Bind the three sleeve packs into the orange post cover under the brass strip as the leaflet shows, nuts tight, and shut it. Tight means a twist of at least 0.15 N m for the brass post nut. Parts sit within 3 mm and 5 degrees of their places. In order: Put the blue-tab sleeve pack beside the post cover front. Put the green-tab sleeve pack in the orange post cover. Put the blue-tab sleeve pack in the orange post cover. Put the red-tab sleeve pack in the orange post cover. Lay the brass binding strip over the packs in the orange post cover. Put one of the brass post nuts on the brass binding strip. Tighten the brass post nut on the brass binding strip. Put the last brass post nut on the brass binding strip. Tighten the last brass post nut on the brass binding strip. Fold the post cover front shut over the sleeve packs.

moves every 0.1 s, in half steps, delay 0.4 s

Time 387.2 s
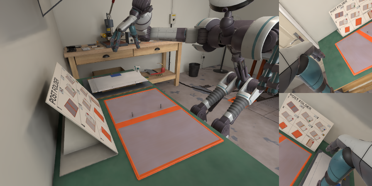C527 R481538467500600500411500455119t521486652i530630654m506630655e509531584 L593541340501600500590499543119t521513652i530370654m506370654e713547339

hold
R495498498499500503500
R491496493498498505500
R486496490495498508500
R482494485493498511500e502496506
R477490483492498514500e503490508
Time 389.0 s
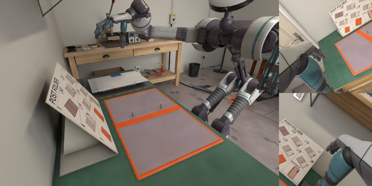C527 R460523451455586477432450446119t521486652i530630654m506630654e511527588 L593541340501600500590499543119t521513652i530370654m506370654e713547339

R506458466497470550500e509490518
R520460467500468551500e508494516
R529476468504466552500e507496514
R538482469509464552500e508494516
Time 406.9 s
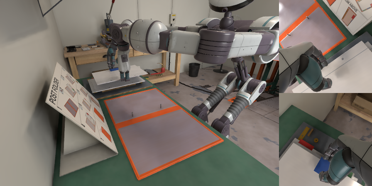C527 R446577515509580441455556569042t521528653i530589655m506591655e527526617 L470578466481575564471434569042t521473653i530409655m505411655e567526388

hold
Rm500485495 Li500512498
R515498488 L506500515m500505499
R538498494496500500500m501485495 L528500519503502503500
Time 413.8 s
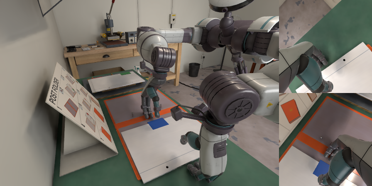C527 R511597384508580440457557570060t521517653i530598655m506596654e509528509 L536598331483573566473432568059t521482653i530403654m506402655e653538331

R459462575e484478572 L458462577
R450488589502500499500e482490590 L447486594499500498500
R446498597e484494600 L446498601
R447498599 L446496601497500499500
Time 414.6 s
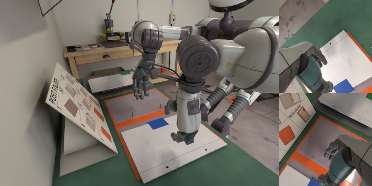C527 R498582409508580441457556571061t521517653i530598655m506598654e504520534 L523583356483574565473433569061t521482653i530402654m506401655e640532334

R447498599503500501500e507498589 L448496600500500500500
R449496598e512496589 L448494600498500501500e428492531
R449494598e514498589 L448494600e428486535
R449496598 L448494600
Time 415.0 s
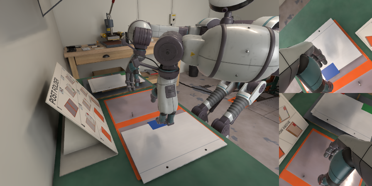C527 R487580429507581441457556571061t521517653i530598655m506598654e504521555 L512582376483575564473434570061t521482653i530402654m506401655e626531338

R448498596503500501500 L448496600499498498500
R448498596 L447496599
R448496596e524504576 L447494599498500501500e425490551
R449496598e527502573 L449496600498500501500e427488555
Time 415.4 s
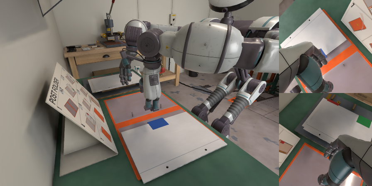C527 R476580450507581442456555571061t521517653i530598655m506598654e507521573 L501581398483576563473435571061t521482653i530402654m506401655e611529346

R449494598503500501500e528504569 L449494600e428488559
R449496598e530506564 L448496600e429494562
R449498598e529506562 L447496599498500501500e428494569
R446496597501500502500e530506559 L447496599e433490572
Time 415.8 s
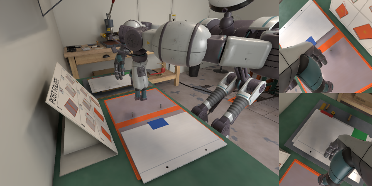C527 R465579470507582443456554572061t521517653i530598655m506598654e512522590 L490580418483577562472436571061t521482653i530402654m506401655e594528357

R447496599e528504552 L448494600498498501500
R449496598503500501500 L449494600498498501500
R451496593 L452496595
R458498582 L455496585
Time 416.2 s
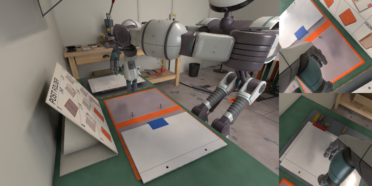C527 R454578491507582443456553572061t521517653i530598655m506598654e518524603 L479579439484577561471437572061t521482653i530402654m506401655e579526371

R467498561 L466496564
R479498540 L479498540498498501500
R491498516 L491500516
hold
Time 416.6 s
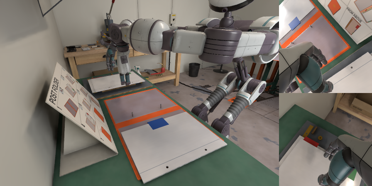C527 R444577510507583444455553572061t521517653i530598655m506598654e523525612 L469578459484578561471438572061t521482653i530402654m506401655e567525388

L499500498501500502500
R500500500501500502500
R500500500
hold
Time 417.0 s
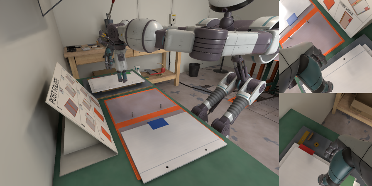C527 R441577516507583444455553572061t521517653i530598655m506598654e525526614 L466578465483578560470438573061t521482653i530402654m506401655e564525394

R500506500t501504500i500498500m500498500 L500506500t500497500i500502500m500503499e500496500
R497528499t501506500i500494500m500495500 L501528497t500495500i500505500m500506499e502508495
R497546499i500495500 L501546497e499522496
R497548499t500504500i500495500m500495500 L499552498t500496500i500505500m500505500e500526496
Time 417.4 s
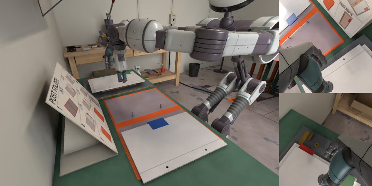C527 R441577516506583444455552572061t521517653i530598655m506598654e525526614 L466578465483578560471438573061t521482653i530402654m506401655e564525393

R497540499t500503500i500495500m500495500 L498542501t500496500i500505500m500504500
R500532500t500503500i500495500m500495500 L500530500t500496500i500505500m500504500
R504524499t500503500 L501522502t500496500i500503500m500503500
R504516494497498499500t500503500i500497500m500499500 L498518507503500501500t501495499i500503500
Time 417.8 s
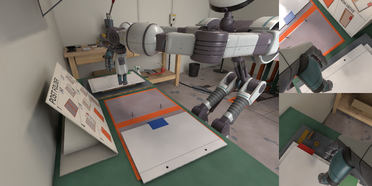C527 R441585515506583444455552573050t522523653i530593655m506593654e525528614 L466586465483578560471438573050t521478653i530407655m506407654e564529393

R506508487495498498500t500499500i501500500 L494512513505500502500t501500500i500500501m500499500
R508506482492498496500t500501500 L491504516507500502500t500498500i500501500m500501500
R509504479492498496500i500501500e500498500 L491498516507500502500t500501500i500499500
R508500482e499492498 L493496515508500504500m500501500
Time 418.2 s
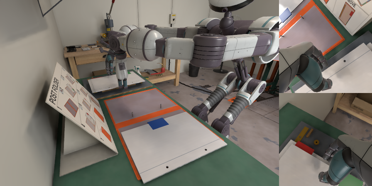C527 R441590515507582444455553572041t522526653i530588655m506587654e525530614 L466591465483578561471437572041t521473653i530412654m506411654e564532393

R508498480495500498500m500499501e499494498 L493492515i500504499
R505490483m500496501e500500500 L494484513i500506499
R503482490m501492500e500500500 L496476512i500509499m500506499
R502470493m501488499e499492498 L498466511i500510499m500507499
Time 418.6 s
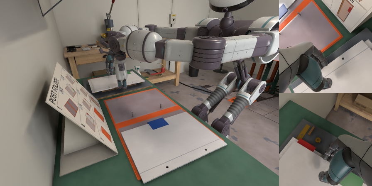C527 R442589513508581441455555570043t522527653i530588655m506592654e525529614 L464591467482575564471434570044t522472653i530407655m506409655e564534393

R502458493m501484497 L500456506i500510499m500507499
R504456492m500481496 L504456505i500510498m500507499
R504462492m500479495 L502462506i500510498
R502478493m500479494 Li501510499
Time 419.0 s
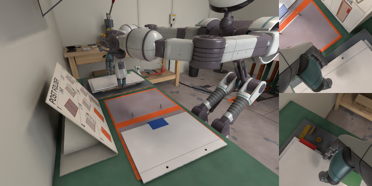C527 R442585512509580441455556570047t522527653i530588655m506600657e525528614 L464586468481575564472434569044t522473653i530407655m506409655e564531393

Rm501478494 L497494510
R503498490m501478493
Rm501478493
Rm501477493 Li499510498
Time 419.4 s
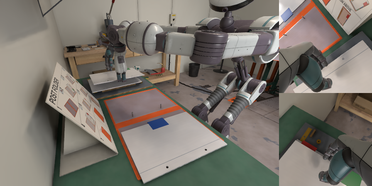C527 R442578513508580441455556570045t522527653i530588655m505596656e525526614 L464579467481575564472434569041t522473653i530411654m506412655e564528393

Rm501477493
hold
R506498487m501478493 Li500510498
R510498488m501478493 L501500515i500511498
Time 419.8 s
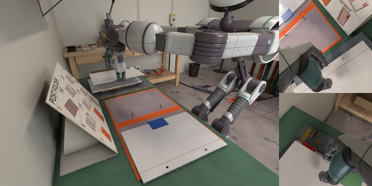C527 R442578513508580441455556570043t522527653i530588655m506592655e525526614 L464579467481575564472434569042t522473653i530410655m506412655e564528393

R529496491497500497500m500478492 L521500518506500500500m500504498
R552494496499500496500m500477492 L544502522508502499500e515506471
R573494490500500496500 L565504519508502499500e528506454
R581498476502498495500 L573504507510502498500i500512498
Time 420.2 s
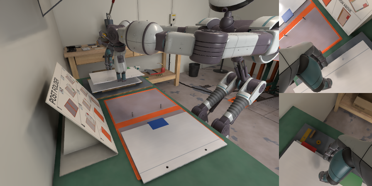C527 R442578513508580441455556570042t522527653i530588655m506590655e525526614 L464579467481575564471434569041t522473653i530411654m506412655e564528393

R573504445e496492495 L564508476m500505499
R559510416496500495500e477494468 L550512445
R548514399e469492456 L539514428
R545518396 L534516425504502499500i500513498
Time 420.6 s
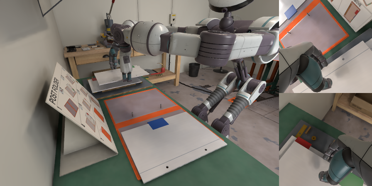C527 R454578514509582444456554572041t522527653i530588655m505589654e528527618 L477580467482573566470432567042t522473653i530410655m506411654e570529383

R545514396 L535514427m500505500
R545514396 L535512427i500514498
R542512395e464496437 L534512425503502501500e555508448
R542514395e465496434 L532512426e553504453
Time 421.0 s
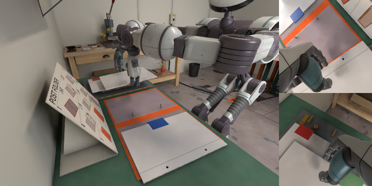C527 R463581498510582444456554572041t522527653i530588655m505588654e523525611 L486583451483573566470432567042t522473653i530410655m506411654e581531369

R543514399492500496500e469498433 L532512431m501505499e555508454
R541514404 L529512434i501515497e553512459
R535510415 L525512446e542510470
R530510425m501478493 L520510456m500506499
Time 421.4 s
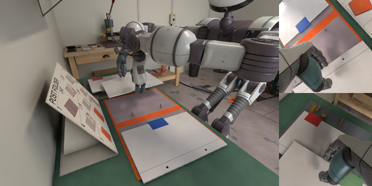C527 R471584480510582444456554572041t522527653i530588655m505589654e516524598 L494585433483573566470433567042t522473653i530410655m505411655e592533358

R526510433 L517512464i499515497
R525510435 L513512467i499515497
R523506436 L513510465i499515497
R525508435 L512510468
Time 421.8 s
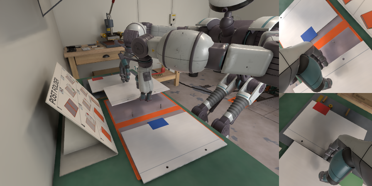C527 R477586465511582444457555571041t522527653i530588655m505589654e511524586 L500588418483573566470433567041t522473653i531411655m506412655e603534350

R524508438 L510510471m500504499
R520506446m502478493 L509508478i500515497e519502489
R515502460 L504504492
Rm501477493
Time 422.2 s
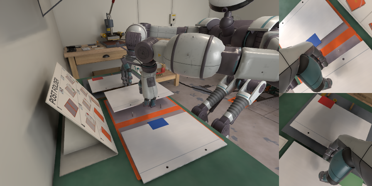C527 R480588454511582444457555571041t522527653i530588655m506589655e508525577 L503590407483573566470433567040t522473653i530412655m506413655e609536346

Li499515497
hold
hold
Rm500476492 Lm499503498
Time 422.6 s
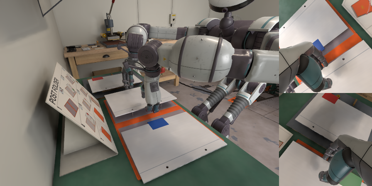C527 R482589449511582444457555572041t522527653i530588655m508589655e506525572 L505591402483573566469433567040t522473653i530412655m506412655e613536344

R508500486
R510504488m500476491 L496504518
R510508488 L494510519m500503499
R510510488495502498500m500477491 L494514519504504500500
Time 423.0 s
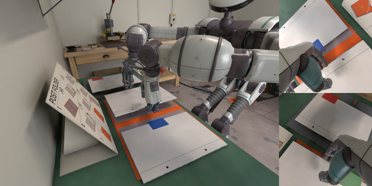C527 R482589449511582444457555571041t522527653i530588655m507589655e506525572 L505591402483573566469433567040t522473653i529412655m506412654e613536344

R510510488 L494514519i501515497m501503500
R510512488496502500500e499502498 L494514519505504502500
R510512488496502500500e499500498 L494512519505504502500
R510512486m500478492 L496514518i500516497
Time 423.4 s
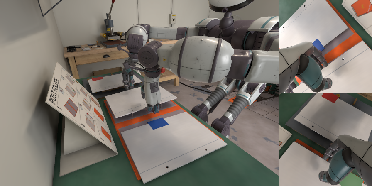C527 R482591449511582444457555572041t522527653i530588655m507588655e506526572 L505593402484573566469433567041t522473653i529411655m505412654e612537344

R509514484 L496518518
R507516485 L494520517
R507518485m501478492 L494522517m500501500
R507518485m501479492 L494522519i499514497m500501500
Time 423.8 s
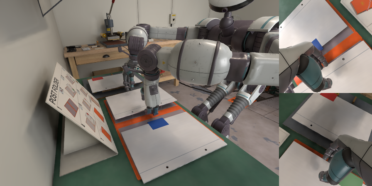C527 R483594450510582444458554573040t522527653i530588655m506588654e506526572 L505595402485573566470433568041t522473653i530412655m506412654e612538345

R509516484494502496500 L494518519
R508514482 Li500512498m500499501
Rm500482495
R510508481495500498500 Li500509499m500498501
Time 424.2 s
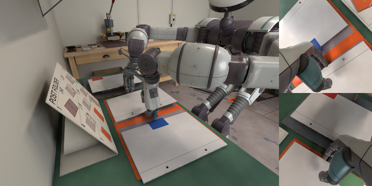C527 R482597450509582444458554573040t522527653i530588655m505586653e506528572 L505599402485573566470433568038t522473653i530414654m506414654e612540345

Rm500484497 L495512521i500508499
R510506481 L495510521i500508500m500498501
R510498481m501485497 L495502521i501507500m500497501
R509488484m501484496 L494492517i501507499
R504478494m501493498 L498482505i500501500m500496501
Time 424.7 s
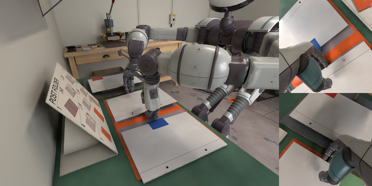C527 R482598450510582444458554573039t522527653i530588655m505585652e506528572 L505599402484574566470433568038t522473653i529416654m506414654e612540344

R503474497m501497499 L501478502i500499500
R502474499m500508502 L503476501i500498500m500500499
R500478500m500514504 L500478500i500497500m500501499e500484500
Rm499513503 L500484500i500497500
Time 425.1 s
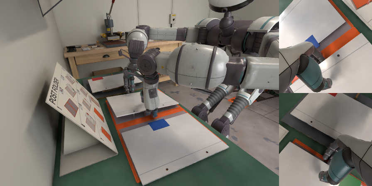C527 R483597448510581443458556572034t522527653i530588655m506576652e506528572 L504599404485572567471432567037t522473653i530420654m506411655e611540345

Li499497500
R500500500m500504500 Li499498500
Li499499500
Rm500501500
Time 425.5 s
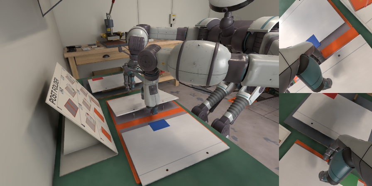C527 R484592448510581442459556571038t522527653i530588655m506583654e506526572 L504594405485572568471431567039t522473653i530416654m506411654e612537345

L500500500
R499500503 L500506500
R496500508 L500516500
R495500510 L500522500i501500500
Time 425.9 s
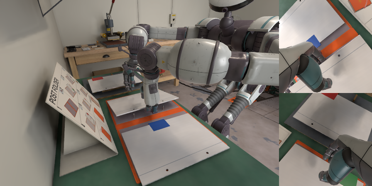C527 R484592448511581442459557571041t522527653i530588655m506589654e506526572 L504594405485572568471431566041t522473653i529412655m506411654e612537345

R494500513 L499524498
R494500513 L502518493
R496498512 L507510485
R498494511 L509500479
R497488510 L511494477
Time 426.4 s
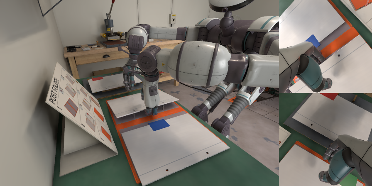C527 R483592449511581442459557571041t522527653i530588655m506589654e506526574 L504597405485572568471431566041t522473653i530411655m506411654e612540345

R498482505 L508482482
R499478503 L505466492
R500474500 L500456500497500499500e496472501
R500472500 L499452503495500498500
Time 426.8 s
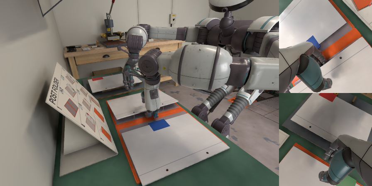C527 R482591452510581442459557571041t522527653i530588655m506589654e507526576 L506599401485572568471431567041t522473653i530412655m506412654e614540344

R498478501498500501500 L496456506490502497500
R498488501496500501500e503492508 L496466506486502497500
R498500501494502500500 L496472506484500497500
R500508500492502501500 L496476508484500497500
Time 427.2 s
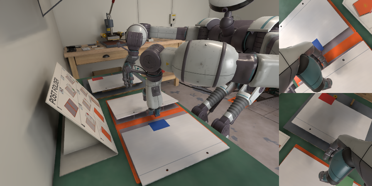C527 R482586452511581442459557571041t522527653i530588655m506589654e507524576 L506592400485573567471432567041t522473653i530412655m506412654e614535343

R500516500492502501500 L495476508484500497500
R498516501492502501500 L495478508484500497500
R498514501 L496482506487500499500
L500492504493500498500
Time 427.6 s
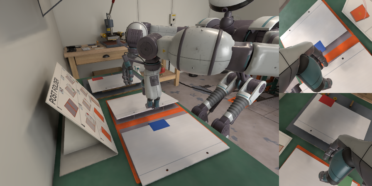C527 R481584452510579439459559570041t522527653i530588655m506589654e508524578 L506585400486579560470439574041t522473653i530412655m506412654e610530346

hold
hold
hold
R503522497500498500500 L505524496
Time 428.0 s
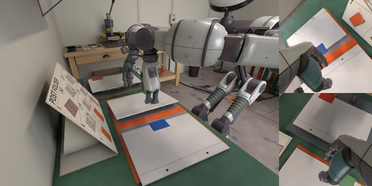C527 R481587452509576436460562568041t522527653i530588655m506589654e508526580 L505581402487585552470447579041t522473653i530412655m506412654e607526348

R505544492 L510546492502500499500e512516491
R507552489502498499500 L511554490
R505540490 L507542491
R504530494e498506494 L506532493
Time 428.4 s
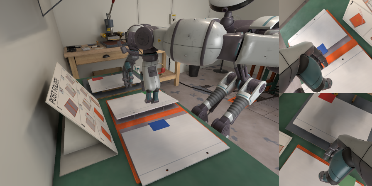C527 R481587452509576436459561568041t522527653i530588655m506589654e508527580 L505581401488585551469448579041t522473653i530412655m506412654e607527348

R504526499 L504524499
R504518494497500499500 L500518504503500501500
R505514490497500497500m500502501 L495514510505500502500
R506510483494498496500 L490510514507498502500
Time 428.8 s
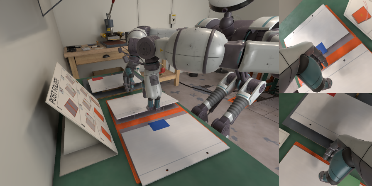C527 R482597450510577437459561568041t522527653i530588655m506589654e507530578 L507591399488585552469447579041t522473653i530412655m506412654e609531346

R506506483490498495500m500504501 L489504517507498502500
R507500485m500503501 L492498518507500502500
R507498485492500496500 L492494518
R503490486 L491488516505500502500i499506499
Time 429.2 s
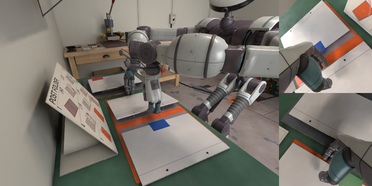C527 R484599449510576436459562567040t522527653i530588655m506586654e507531576 L507594401487583554470445578041t522473653i530412655m506412654e609533346

R501482491493500498500m500495501 L493478515i499509499m500507499
R500472496m500491500 L494468513i500511499
R500462500m500486498 L496460512503502501500t500499500i500511499m500509498e495476504
R500454500m500482496 L497456510i500510499e497476503
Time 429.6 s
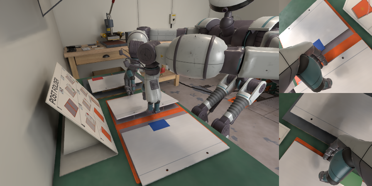C527 R484597447512574434460564565044t522527653i530588655m506595655e507531577 L506593402486582556469443576047t522473653i530405655m506406655e609533346

R502458499m501480495 L499460509i500509499m500506498
R503472497m501478494 L498476507i500509499m500505499
R502488493m501477494
Rm501477494
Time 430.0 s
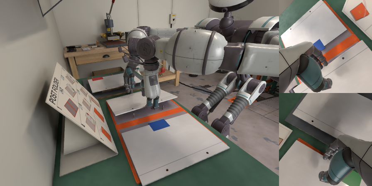C527 R484592448512573433460565564047t522527653i530588655m505601658e508529579 L505586403486581556469442576042t522473653i530410655m506411655e609529347

Rm501477493
Rm501477493
Rm501477492 Li500509498
Rm501477493 Li500510498
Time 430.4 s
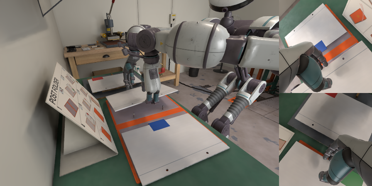C527 R483588449512573433460565564044t522527653i530588655m505595656e508528579 L505582403486581556469442576040t522472653i530411655m506412654e609528347

Rm501477492 Lm501504499
hold
Rm500478493 Lm500503499
Rm500478493
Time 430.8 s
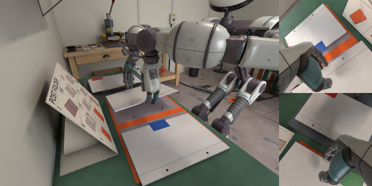C527 R483588449512574433460565564042t522527653i530588655m506592655e508528579 L506582403486581556469442576040t522472653i530411655m506412654e609528347

Rm500478493 Li500511498
R507498489497500499500 L497506514505502502500
R507498489498500501500 L497512514i500512498
R506500487500500500500 L497514514508502504500
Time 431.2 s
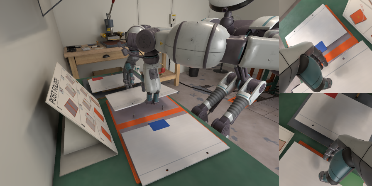C527 R483588449512574433460565565041t522527653i530588655m506589654e508528579 L506582402486582556469443576041t522472653i530410655m506412654e609528347

R508502486500500500500 L497514514i500513498
R508502486500500500500 L497514514508502504500
R506502487 L497514516508502504500m501504499
R506500487498500501500m501480494 L497512516508502505500i500514498
